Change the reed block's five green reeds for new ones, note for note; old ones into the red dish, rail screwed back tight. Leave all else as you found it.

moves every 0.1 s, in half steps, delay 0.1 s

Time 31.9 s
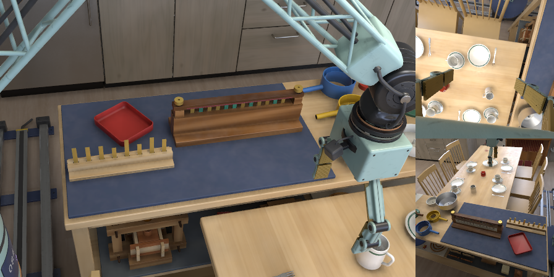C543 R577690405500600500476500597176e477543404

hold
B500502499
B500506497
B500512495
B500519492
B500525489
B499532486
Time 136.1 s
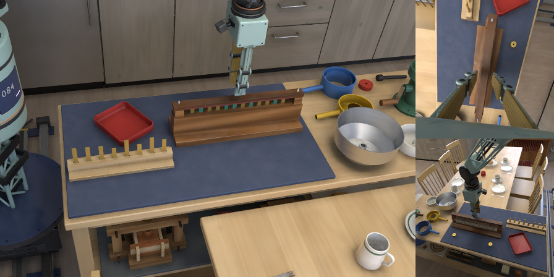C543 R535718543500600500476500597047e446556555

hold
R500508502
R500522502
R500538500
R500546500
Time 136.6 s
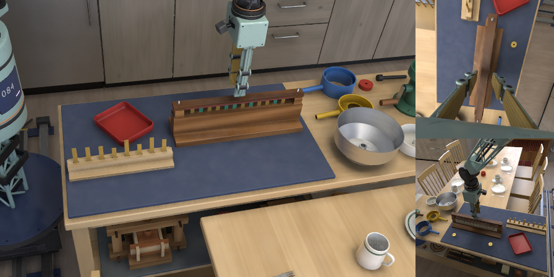C543 R535721543500600500476500597047e448558555

R500544500
R500538500
R500524500
hold
hold
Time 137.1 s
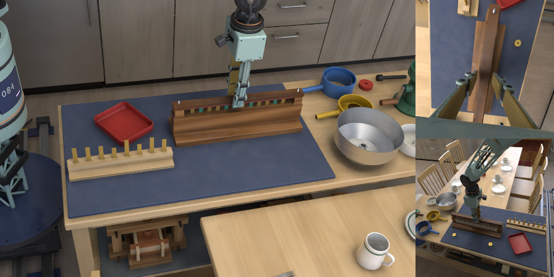C543 R535730543500600500476500597047e451563555

R500500500500500500460
R500500500500500500460
R500500500500500500460
R500500500500500500467
hold
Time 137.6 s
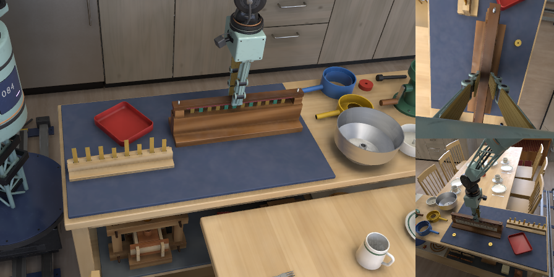C543 R535730543500600500476500597027e451562555

hold
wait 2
R500482500
R500464500
R500448500
R500450498
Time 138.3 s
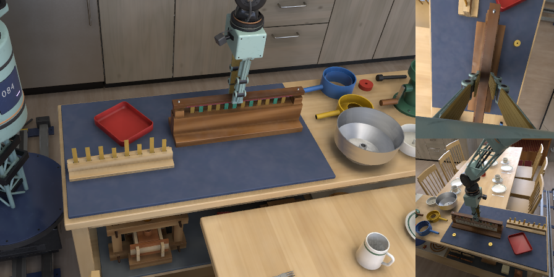C543 R535725543500600500476500597027e449559555

R504462485
R512474465
R520490438
R528498415
R534506400
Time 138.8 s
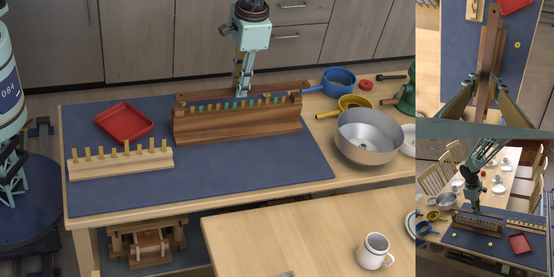C543 R538718534499600500475500597027e448560549

R535512396
R531530408
R526552425
R518582452
R508602475
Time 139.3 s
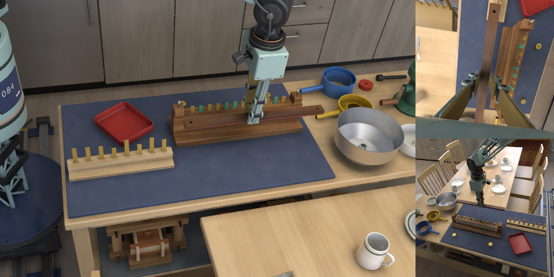C543 R545725511498600501476498597027e456573535

R501612492
R500606502
R499588504
R499570504
R500548502
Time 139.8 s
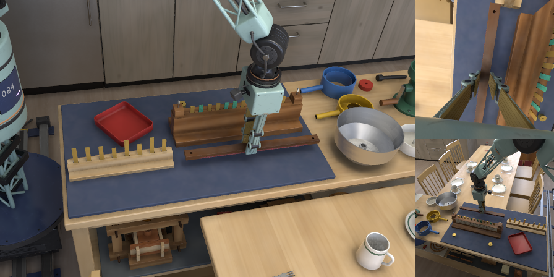C543 R546751509499600500476500597027e464587533

R500534502
R500518502
R500508502500500498500
R500500500
hold
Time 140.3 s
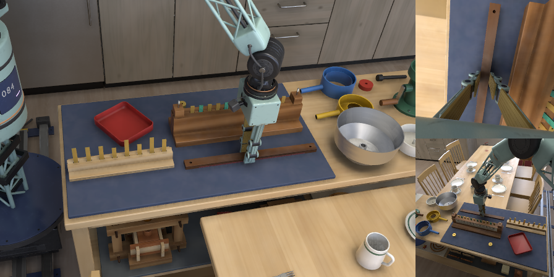C543 R546757510500600500475500597027e466589533

R500500500500500500519
R500500500
hold
hold
hold
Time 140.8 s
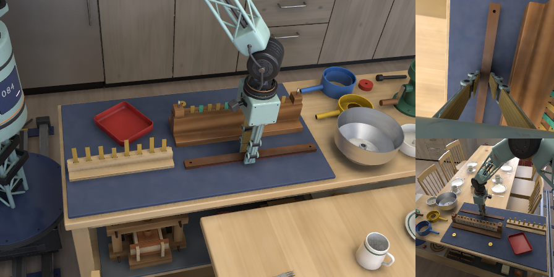C543 R546757510500600500475500597044e466589533

hold
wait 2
R500476500
R500446500
R500412500
R500396500500500500472
